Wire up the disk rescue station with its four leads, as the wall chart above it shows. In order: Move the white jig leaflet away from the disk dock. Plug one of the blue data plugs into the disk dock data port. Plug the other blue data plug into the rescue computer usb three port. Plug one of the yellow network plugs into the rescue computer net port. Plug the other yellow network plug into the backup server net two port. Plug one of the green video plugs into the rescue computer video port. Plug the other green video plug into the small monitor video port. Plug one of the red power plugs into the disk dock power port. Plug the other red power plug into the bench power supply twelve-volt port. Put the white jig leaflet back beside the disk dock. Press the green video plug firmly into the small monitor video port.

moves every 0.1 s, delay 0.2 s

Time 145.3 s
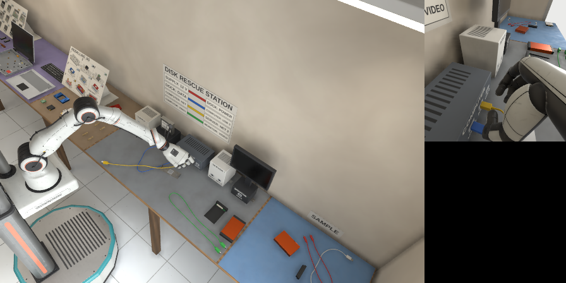C547 R498871547531588537579498439021t524537655i524596657m509561605r486557591l470555583e382748511

R478494497500488501500
R480496498501490501500
R482496498501491500500
R483496498500491500500
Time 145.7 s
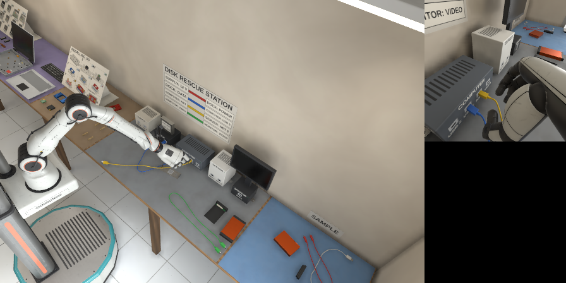C547 R488868546523588542589498455020t524537655i524596657m509562605r486557594l470556584e376740505

R485494498500492501500
R485495499501492501500
R485496499501492500500
R484496499500492500500
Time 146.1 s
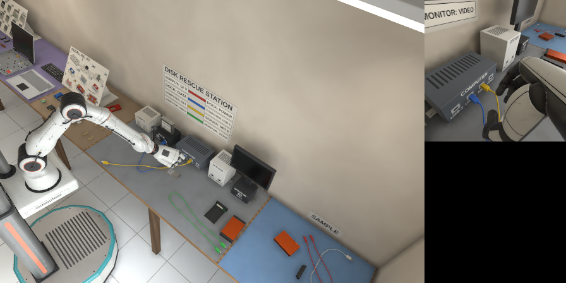C547 R480866546517588545595498468020t524537655i524596657m509562605r486557594l470556584e372735501

R485495499500492500500
R483495499500491501500
R486496499500492501500
R492498499
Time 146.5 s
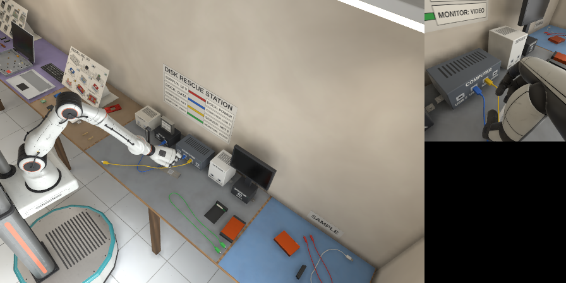C547 R473865545511588546598498480020t524537655i524596657m509562605r486557594l470556584e369732498

R498499500
hold
hold
hold
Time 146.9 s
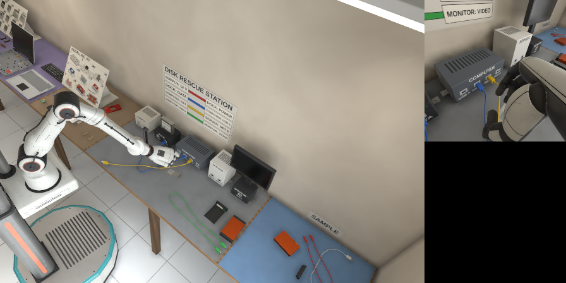C547 R471865545509588547599499484020t524537655i524596657m509562605r486557594l470556584e369731497

R491497499500495499500
R482495499500491499500
R475495498500488500500
R472496498500485501500
